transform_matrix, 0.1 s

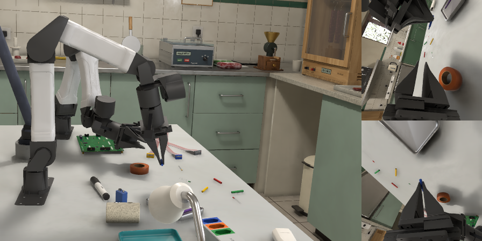R 382 -293 887, 24 15 -96, -97 2 -24, 5. L 337 -147 889, 82 -55 -16, -25 -10 -96, 15. Camera 262 -1534 1277, 13 97 -22, 99 -12 6
right matrix: 0.018 -0.972 0.236 0.382 -0.988 0.019 0.154 -0.293 -0.154 -0.236 -0.959 0.887; gripper: 0.005
left matrix: -0.514 -0.250 0.821 0.337 -0.829 -0.100 -0.550 -0.147 0.219 -0.963 -0.156 0.889; gripper: 0.015

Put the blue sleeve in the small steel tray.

right matrix: -0.268 -0.941 0.205 0.391 -0.948 0.295 0.116 -0.334 -0.170 -0.163 -0.972 0.879; gripper: 0.004
left matrix: -0.513 -0.250 0.821 0.334 -0.830 -0.099 -0.549 -0.142 0.219 -0.963 -0.157 0.889
